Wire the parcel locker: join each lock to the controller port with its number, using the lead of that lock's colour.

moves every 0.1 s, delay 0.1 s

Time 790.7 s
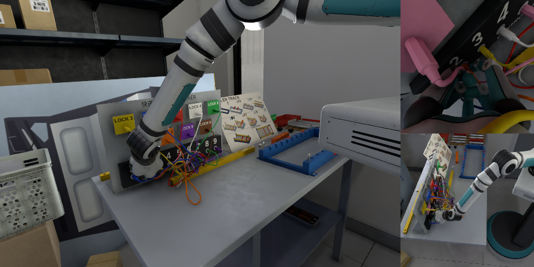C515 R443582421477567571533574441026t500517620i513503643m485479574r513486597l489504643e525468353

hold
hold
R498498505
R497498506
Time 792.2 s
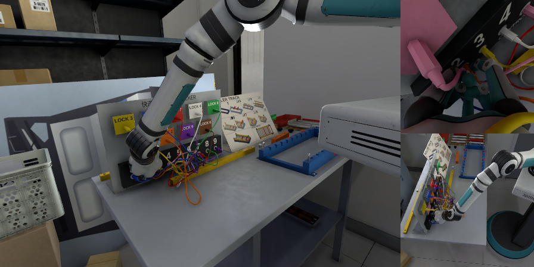C515 R442582421477567571533574441026t500517620i513502643m485479574r513486597l490506642e525468353

R505502496
R505502496
R505501497500496500500
R505500498500491500500
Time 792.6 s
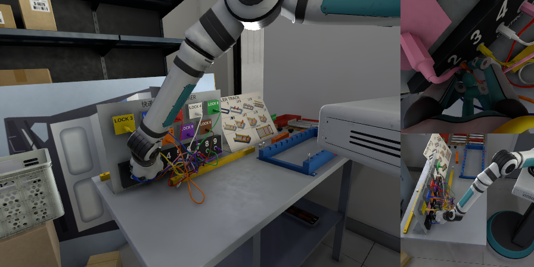C515 R443583420477566571533574441026t500517621i512497644m485479574r513486597l489501643e525467353

R505500499500490500500
R504500499500491500500
R504500499500494500500
hold
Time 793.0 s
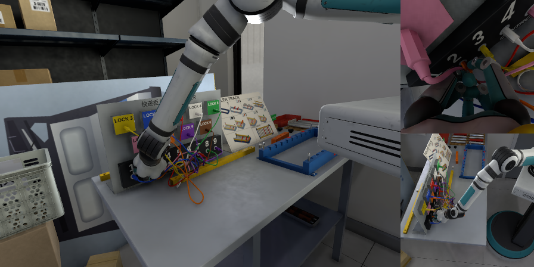C515 R444583420468566568541574447026t500517620i512497644m485479574r513486597l489500644e527464354

hold
R503500497
R503500496
R503500496
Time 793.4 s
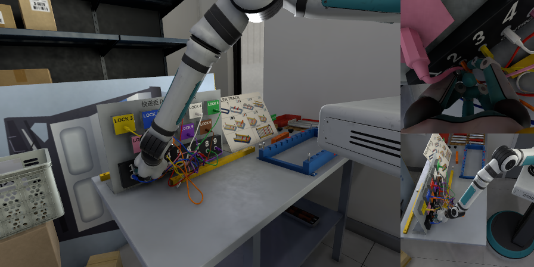C515 R444583419467566567542574447026t500517622i512496645m485479574r513485597l489499644e527463354

R504500495
R505500495
R505500495
hold
